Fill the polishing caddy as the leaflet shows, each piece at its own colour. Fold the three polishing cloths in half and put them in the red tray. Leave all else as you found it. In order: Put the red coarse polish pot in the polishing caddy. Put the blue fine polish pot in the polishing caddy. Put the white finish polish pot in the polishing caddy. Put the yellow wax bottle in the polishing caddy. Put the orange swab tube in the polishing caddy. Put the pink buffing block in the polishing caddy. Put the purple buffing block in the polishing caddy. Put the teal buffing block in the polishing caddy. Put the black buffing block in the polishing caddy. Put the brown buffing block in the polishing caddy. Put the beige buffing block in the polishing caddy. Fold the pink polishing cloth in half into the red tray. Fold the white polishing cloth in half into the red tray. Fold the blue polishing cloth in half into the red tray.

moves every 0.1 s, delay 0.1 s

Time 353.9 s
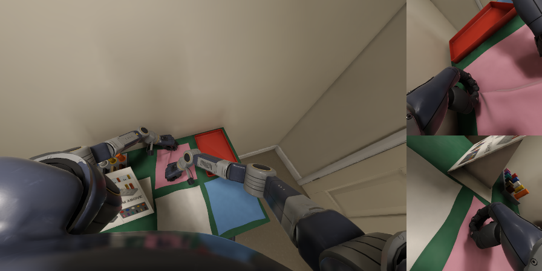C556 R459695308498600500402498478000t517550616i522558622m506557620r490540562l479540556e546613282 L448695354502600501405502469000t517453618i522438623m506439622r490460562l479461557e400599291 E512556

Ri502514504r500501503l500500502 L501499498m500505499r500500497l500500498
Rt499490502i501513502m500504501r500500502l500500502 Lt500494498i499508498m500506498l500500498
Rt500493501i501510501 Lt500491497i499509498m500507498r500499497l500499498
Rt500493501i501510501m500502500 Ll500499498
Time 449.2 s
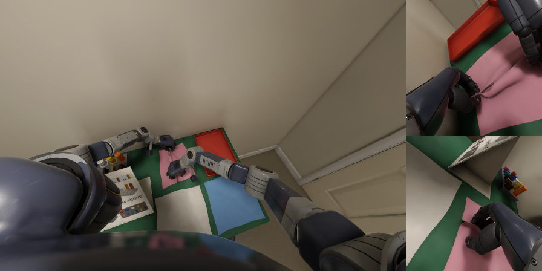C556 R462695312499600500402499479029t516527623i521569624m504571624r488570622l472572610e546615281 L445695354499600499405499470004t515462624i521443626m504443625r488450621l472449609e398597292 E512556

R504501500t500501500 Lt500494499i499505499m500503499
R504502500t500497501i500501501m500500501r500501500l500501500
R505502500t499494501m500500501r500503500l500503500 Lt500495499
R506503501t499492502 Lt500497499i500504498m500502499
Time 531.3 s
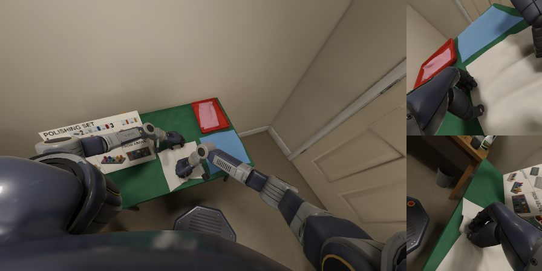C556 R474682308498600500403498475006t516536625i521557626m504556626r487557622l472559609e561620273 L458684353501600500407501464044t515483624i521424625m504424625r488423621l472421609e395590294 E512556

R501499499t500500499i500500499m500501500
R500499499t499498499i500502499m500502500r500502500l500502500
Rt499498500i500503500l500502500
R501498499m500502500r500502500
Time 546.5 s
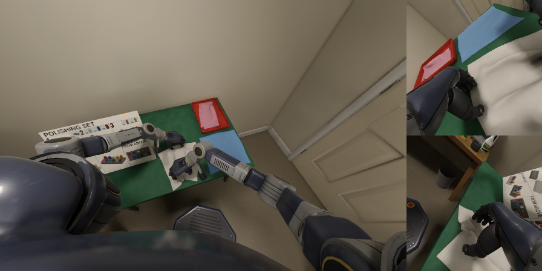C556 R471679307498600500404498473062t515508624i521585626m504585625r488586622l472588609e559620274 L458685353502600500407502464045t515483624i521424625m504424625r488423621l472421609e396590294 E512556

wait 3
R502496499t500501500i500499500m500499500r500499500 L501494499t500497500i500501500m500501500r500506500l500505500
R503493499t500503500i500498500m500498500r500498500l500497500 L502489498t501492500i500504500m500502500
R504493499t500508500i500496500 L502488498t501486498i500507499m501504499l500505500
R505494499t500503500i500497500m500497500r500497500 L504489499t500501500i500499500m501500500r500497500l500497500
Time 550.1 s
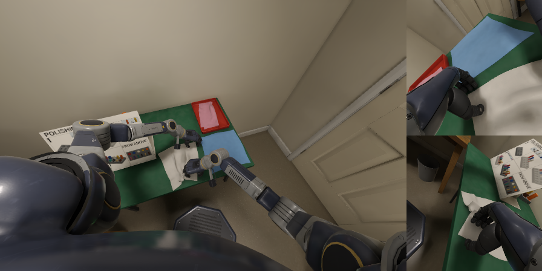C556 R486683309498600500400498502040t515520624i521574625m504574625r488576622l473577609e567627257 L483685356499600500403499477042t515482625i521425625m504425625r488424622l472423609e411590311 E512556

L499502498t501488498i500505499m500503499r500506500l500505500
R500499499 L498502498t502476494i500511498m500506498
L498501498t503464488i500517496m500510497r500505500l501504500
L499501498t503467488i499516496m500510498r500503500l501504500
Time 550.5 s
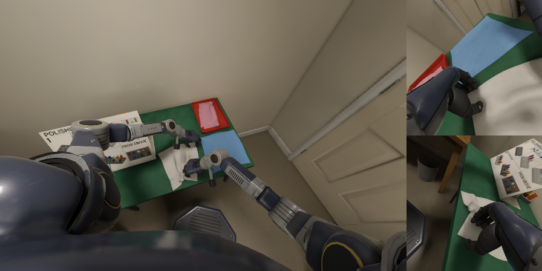C556 R486683309498600499400498502040t515520624i521574625m504574625r488576622l473577609e567627257 L483685356499600500403500477014t516462620i521435623m504431624r488430622l472428609e410590310 E512556

Lt503477490i499515496m500510498r500505500l500505500
L499500498t501491497i500510497m500507499r500506500l500507500
L498501498t501496500i500508499m500505500r500506500l500506500
L497502498t500500501i500507499r500505500l500505500
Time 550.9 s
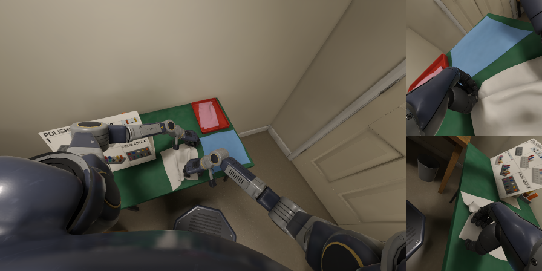C556 R486683308498600499400498502040t515520624i521574625m504574625r488576622l473577609e567627257 L482685356500600501403500477000t517451617i521439624m504437624r488437622l472435609e409590309 E512556

L497503498t499503502i500506499r500504500l500504500
L497504498t499504503i500505499m500503500r500504500l500504500
L496503498t499505502i500504499
L495503497t499505503i500503500m500501501r500502500l500502500
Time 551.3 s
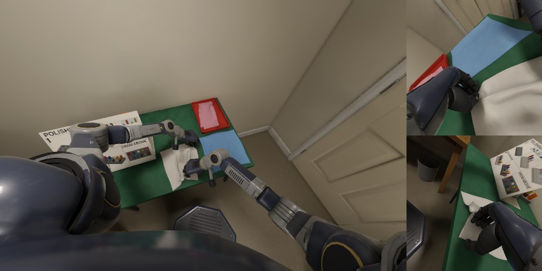C556 R486683309498600499400498502040t515520624i521574625m504574625r488576622l473577609e567627257 L481685356501600501403501477000t516454620i521439624m504440624r488441622l472440609e409591308 E512556

Lt499506502r500502500l500502500
Lt499506502i500502500
L497504498t500505502r500502500
Lt500504502i500502500
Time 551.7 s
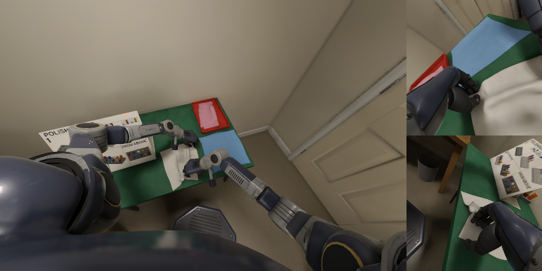C556 R486683309498600500400498502040t515520624i521574625m504574625r488576622l473577609e567627257 L481685356501600501403501477006t515460622i521438625m504440625r488443622l472442609e408591308 E512556

Lt500504501m500499500
Lt500503501i500502500l500501500
Lt500501500i500503500m500501500
L498504498t500496499i500505499m500502500
L499503498t501490497i500508498m500504499
Lt502484494i499511496m500505498
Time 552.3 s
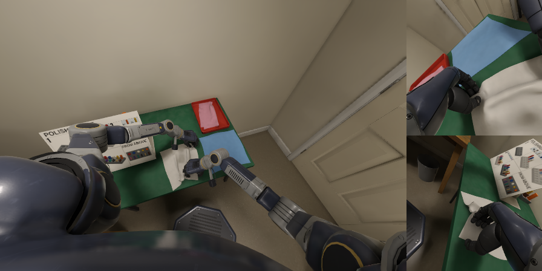C556 R486683309498600499400498502040t515520624i521574625m504574625r488576622l473577609e567627257 L481685356501600500403501477006t515460623i521439625m504441625r488444622l472443609e408591308 E512556

Lt502485494i499512496m500505498r500501500
Ll500501500
hold
Lm500505498
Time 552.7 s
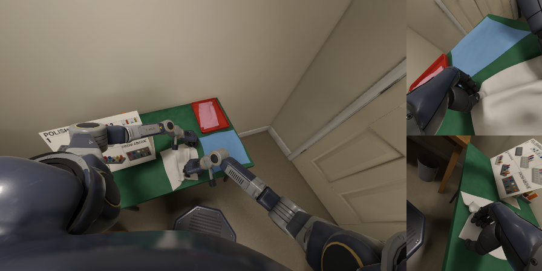C556 R486683309498600500400498502040t515520624i521574625m504574625r488576622l473577609e567627257 L481685355501600500403501477000t516455621i520440625m504442625r488445622l472444609e408590308 E512556

Li500511496r500501500
Lt501490496
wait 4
R501500501500499501500
R502501502
R503501502501498502500
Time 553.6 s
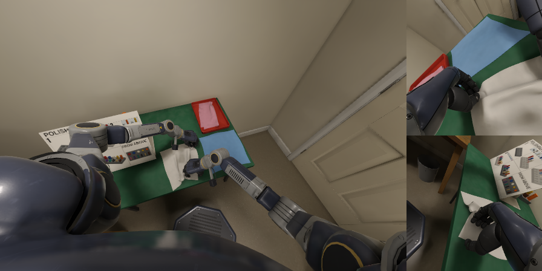C556 R486683309497600499400497501040t515520624i521574625m504574625r488576622l473577609e567627257 L481685356501600501403501477000t516455621i521440625m504442625r488446622l472444609e408590308 E512556

R503501502501498502500
hold
hold
hold
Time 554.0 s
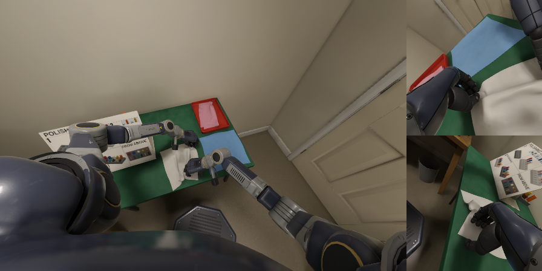C556 R487683310495600500400495499040t515520624i521574625m504574625r488576622l473577609e568627257 L481685356501600501403501477000t516455621i521440625m504442625r488446622l472444609e408590308 E512556

hold
R500500499
R500503499
R500505500
R500505500
R500505499
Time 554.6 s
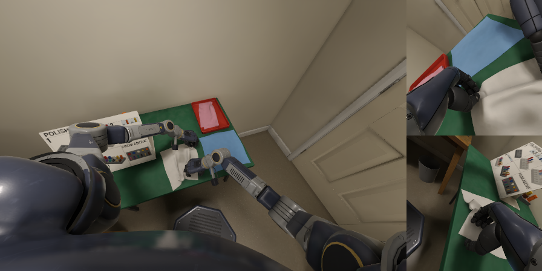C556 R487684310495600500400495499040t516519624i521574625m504574625r488576622l473577609e567627258 L481685356501600501403501477000t516455621i521440625m504441625r488446622l472444609e408590308 E512556

R500504499500499501500
R500502499t499499500r500497500l500497500
Rt500507500i500497500m500498500r500493500l500494500
R498501499t500517497i500492499m500496499
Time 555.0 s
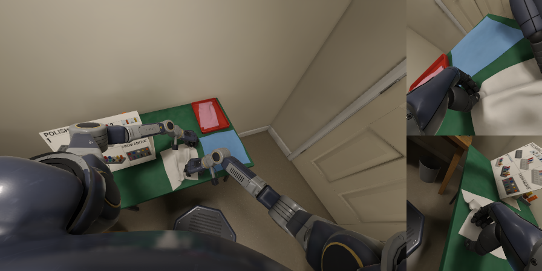C556 R487684310495600500400495499040t516519624i521574625m504574625r488574622l473575609e567626258 L481685356501600501403501477000t516455621i521440625m504442625r488446622l472444609e409590309 E512556

Rt501529492i499486497m500492498
R497501498t502532490i499484496m500491498r500497500l500497500
R497500499i499487496m500491498r500496500l500495500
R497500499t498483507i501506503m500501502r500499500l500498500
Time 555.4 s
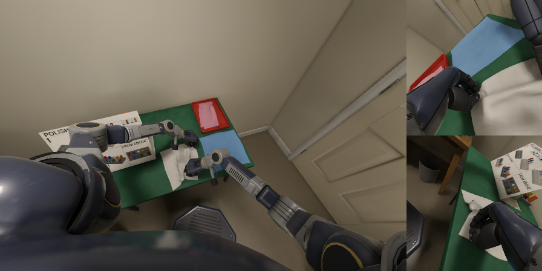C556 R486685310495600500400495498000t517548617i520559622m504565623r488568622l472570609e567626258 L481685355501600501403501477000t516455621i521440625m504441625r488446622l472444609e409590308 E512556

R498500499t498478508m500502502
R498501499t498482506i501505502m500501502r500499500l500499500
R499502499t499490503i500501501
R499503499t499495502i500497500m500497500r500496500l500497500
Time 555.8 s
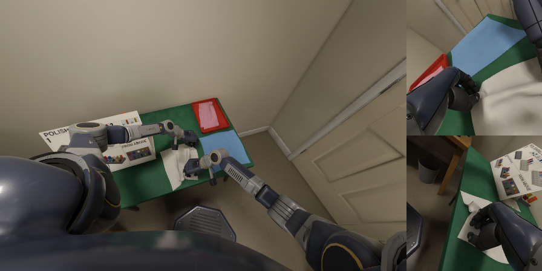C556 R485685310494600500400494499015t516535623i521565625m504565625r488566622l472568609e567626259 L481685356501600501403501477000t516455621i521440625m504441625r488446622l472444609e409590308 E512556

R499503499t500501500m500499499r500495500l500495500
R500503500t501514495i500491497m500496498r500495500l500495500
R500502500t502523491i499488496m500494498r500496499
R499501499500500500500t501520493i499491497m500495499
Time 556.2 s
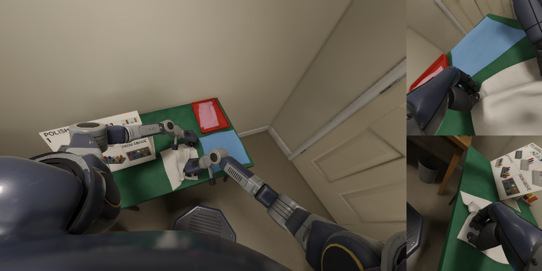C556 R484685310495600500400495499000t516545620i521556623m504561623r488560622l472562610e566626260 L481685356500600501403501477000t516455621i521441625m504441625r488446622l472444609e408590308 E512556

Rt501508497i500497499r500498500l500499500
Rt499483505i500506502m500504502r500503500l500503500 L500499499500500500500
Rt499483505i501507502
Ri500508503 Lt501490496
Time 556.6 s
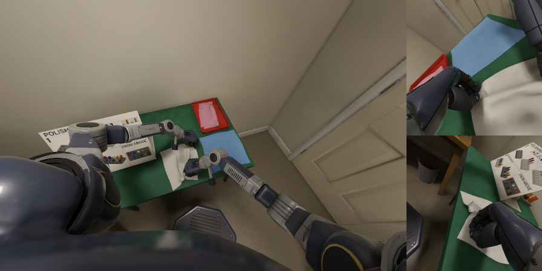C556 R484685310495600500400495499002t516542621i521558624m504560624r488560621l472563610e566626259 L481685355501600501403501477000t516455621i521441625m504443624r488446622l472444609e408590308 E512556

Rt500491503 Lm501504499l500501500
Rt500492502
Rt500492502 Li499511496
Rt500492502 Lm500505498
R502502499t500491502 Lr500501500
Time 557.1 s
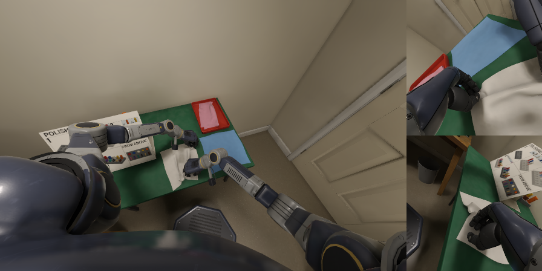C556 R484685310494600500400494499013t515535623i521564626m504563625r488563621l472565610e567626259 L481685355501600500403501477000t516455621i521441625m505443625r488446622l472445609e409590308 E512556

Rt500491502i501501500 Lt501489496
Rt500489502i501501499r500501500l500501500
R502501499500500500500 Lt501489495i500512496
R503500499t500487502m500501500r500501500 Ll501501500
R503500499500500501500i499499500
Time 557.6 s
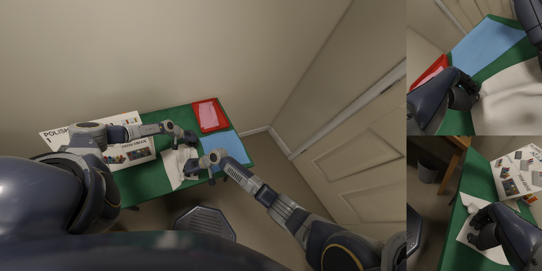C556 R484684310494600500400494499016t515532624i522565625m504563625r488563621l472565610e567626259 L481685355501600500403501477000t516454621i520441625m504443625r488447622l472445609e409590308 E512556

R503499499t500490501i499499500m500502500r500501500l500501500
R503499499500500501500m500501500
R502499499500500502500t500492500i500503500m500504500r500504500l500504500
R502499499
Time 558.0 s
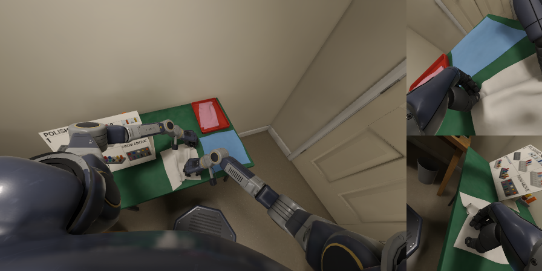C556 R484684310493600500400493499026t515523625i521564625m504564625r488564621l472566610e567626258 L481685355501600500403501477000t517455621i521441625m504444625r488447622l473446609e409590308 E512556

Rt500494500i500505500m500505500r500505500l500505500
R503499499t500494500i500506500m500506500r500506500l500506500
R504499499
R504499498t500492499i500508500m500508500r500508500l500508500
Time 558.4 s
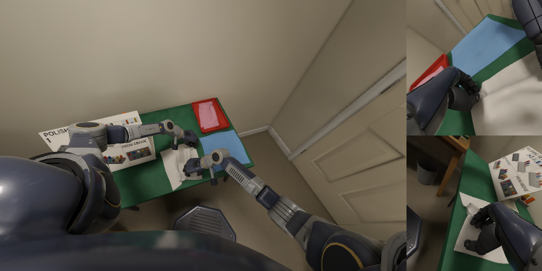C556 R485684310492600500400492499039t515516625i521570625m504571625r488571621l472573610e567627257 L481685355501600500403501477000t517455621i521441625m504444625r488447622l473446609e409590308 E512556

R504499498t500498499
Rt500502499r500505500
R502500500t500504500
hold
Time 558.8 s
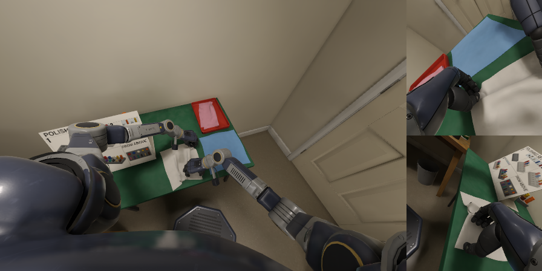C556 R486683310491600500400491499049t515513624i521577625m504577625r488577621l472579610e567627256 L481685355501600500403501477000t517455621i521441625m504444625r488447622l473446609e408590308 E512556

hold
Rt500501500
R500503499
R500506499
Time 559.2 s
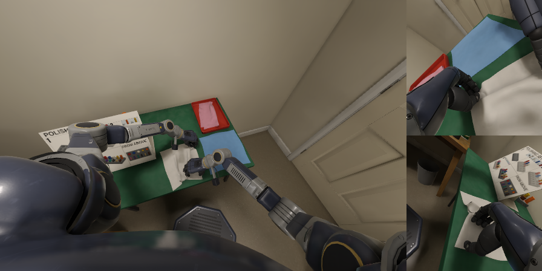C556 R487684310492600500400492499047t515516624i521577625m504577625r488578621l472580610e567627256 L481685355501600500403501477000t517455621i521441625m504444625r488447622l473446609e409590308 E512556

R500508499
hold
R501506498
R501504498
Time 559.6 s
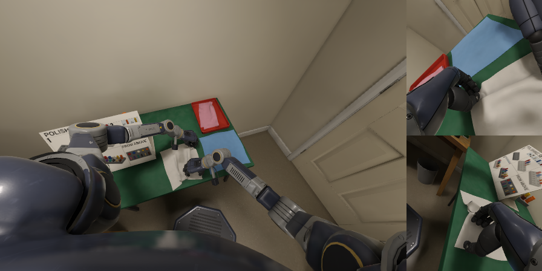C556 R486684311492600500400492499047t516515624i521577625m504577625r488578621l472580610e567627258 L481685356501600501403501477000t517455621i521441625m504444625r488447622l473446609e408590309 E512556

R501503498t499502501
hold
R501502498
Rt499501500
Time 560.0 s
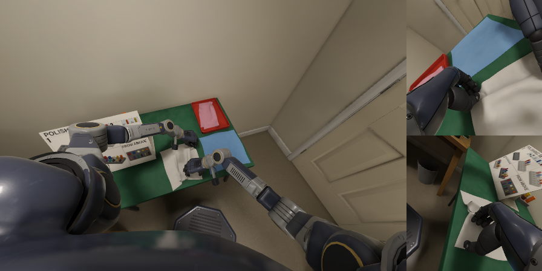C556 R487684310492600500400492499046t515516625i521577625m504577625r488578621l472580610e567627257 L481685356501600500403501477000t517455621i521441625m504444625r488447622l473446609e409590308 E512556

Rt499501500
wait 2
R500503499500498499500
R500504499500496496500
R500504499500496496500
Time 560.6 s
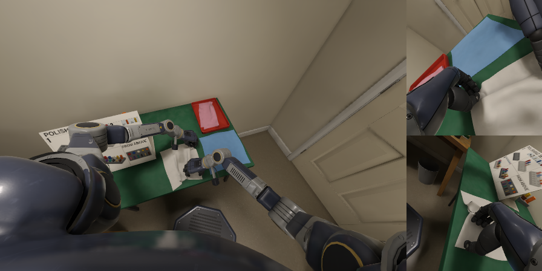C556 R487684310493600500400493498046t515516625i521577625m504577625r488578621l472580610e567627258 L481685356501600500403501477000t517455621i521441625m504444625r488447622l473446609e408590308 E512556

R500504499
R500503499500499500500t498500500
hold
R501502499t499504499i500498500m500499500r500494500l500494500
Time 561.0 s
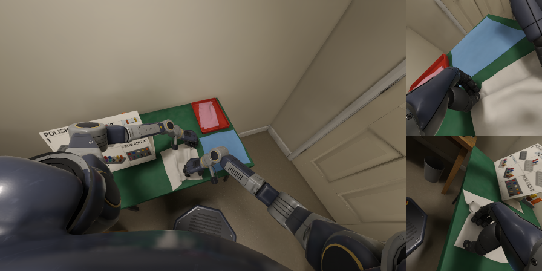C556 R487684310497600500400497494046t516516625i521577625m504577625r488578621l472580610e567626261 L481685356501600500403501477000t517455621i521441625m504444625r488447622l473446609e409590308 E512556

R502502499t500512498i500494499m500497500
R503502499t501523495i500488498m500494499
R503501499t502536489i500482496m500490498r500497500
R502501498t503534487i499482495m500489497r500496500l500497500
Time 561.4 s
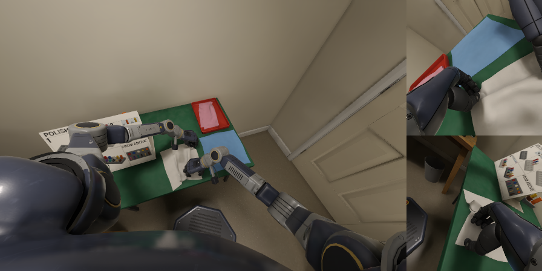C556 R487685310497600500400497494025t517531622i521569624m504573625r488572621l472574610e567626260 L481685355501600500403501477000t517455621i521441625m504444625r488447622l473446609e408590308 E512556

R502501499t498484504i500507502m500501501r500501500l500501500
R502501499t497475509i500511504m500503502r499500500l500499500
R503502499r500501500
R503503499t499490503i501505502m500499501r500497500l500497500
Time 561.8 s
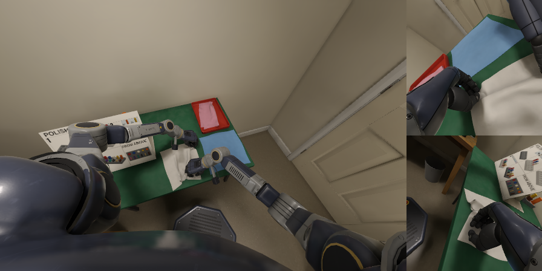C556 R488685310496600500400496494021t516533623i521567625m504570625r487572621l472573610e567626259 L481685355501600500403501477000t517455621i521441625m504444625r488447622l473446609e408590308 E512556

R504504499t499490502
R505504499t499497501i500499500m500499500r500493500l500494500
R505504499t500504499i500495499m500499499
R504503499t501511498i500491498m500497499
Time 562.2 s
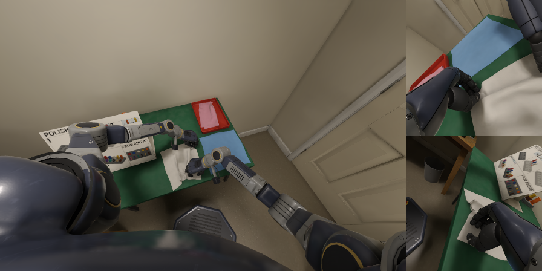C556 R489685310496600500400496494021t516533623i521569626m504569625r488568621l472570610e568626259 L481685356501600500403501477000t517455621i521441625m504444625r488447622l473446609e409590308 E512556

Rt501511497
R503503499r500499500l500499500
Rt498486503i499500500m500500501r500503500l500503500
Rt498484504i500501500
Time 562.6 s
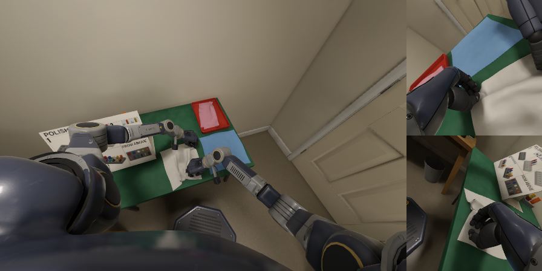C556 R489685310496600500400496494008t517543620i521566625m504566624r488564621l472566610e568626259 L481685355501600500403501477000t517455621i521441625m504444625r488447622l473446609e409590308 E512556

R501500499500500500500 L501499499
Rt499491502
Rt500491502
Rt499491502
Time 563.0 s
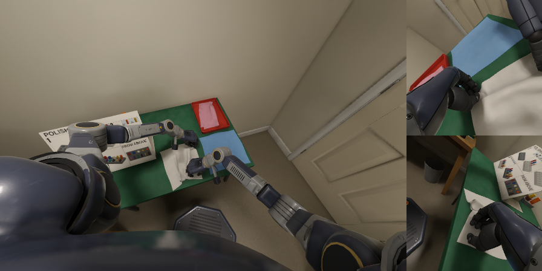C556 R489685310496600499400496494019t515532623i521567625m504566625r487567621l472569610e568626258 L481685355501600500403501477000t517455621i521441625m504444625r488447622l473446609e409590308 E512556

Rt499490502
R502500499t499490502
R502497499501497498500t499490502
R501494499501495497500t500491501
R500492499500495497500t500497500
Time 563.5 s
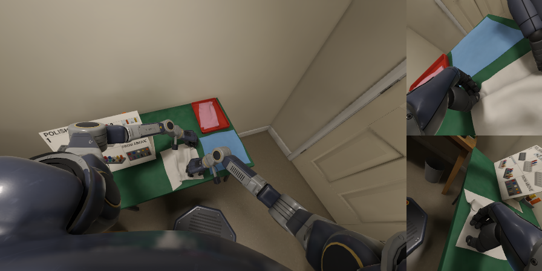C556 R489684310497600500400497492027t515525625i521567625m504566625r487567621l472569610e568626259 L481684355501600500403501477000t517455621i521441625m504444625r488447622l473446609e409590308 E512556

R500493499500496498500t501504499
R500496499t500506499
hold
hold
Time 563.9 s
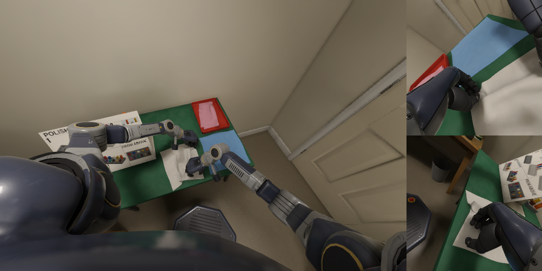C556 R489682310500600500401500487027t515525625i521567625m504566625r487567621l472569610e568624262 L481684355501600500403501477000t517455621i521441625m504444625r488447622l473446609e409590308 E512556

R500499499t500499500i500502500m500502500r500502500l500502500
R499499499t500496500i500504500m500504500r500505500l500504500
Rm500504500r500504500
R500499499t500496500i500504500m500504500r500504500l500504500
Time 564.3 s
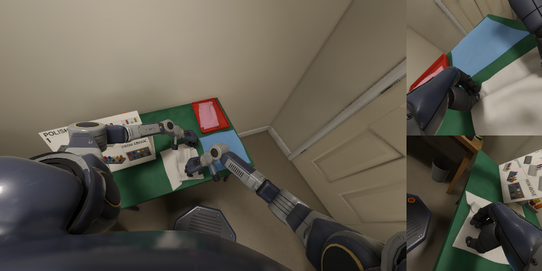C556 R488681310500600500401500487031t515524624i521570625m504570625r487571621l472572610e568624263 L481685355501600500403501477000t517455621i521441625m504444625r488447622l473446609e408590308 E512556

R499499499t500497500i500503500m500503500r500503500l500503500
R499499498t500496500i500504500m500504500r500504500l500504500
Ri500503500m500504500l500503500
R499499498t500496500i500503500m500504500r500503500l500503500
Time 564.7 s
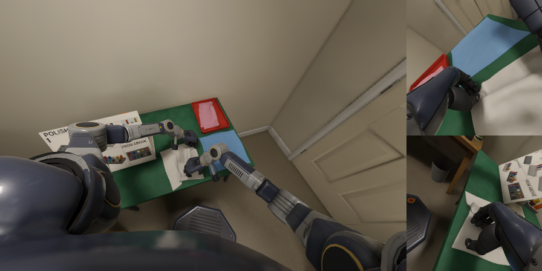C556 R488681310500600500401500487038t515520624i521574625m504573625r487574622l472576610e568624263 L481685355501600500403501477000t517455621i521441625m504444625r488447622l473446609e408590308 E512556

Rt501496500i500503500m500503500r500503500l500503500
R499499499
hold
Rr500501500
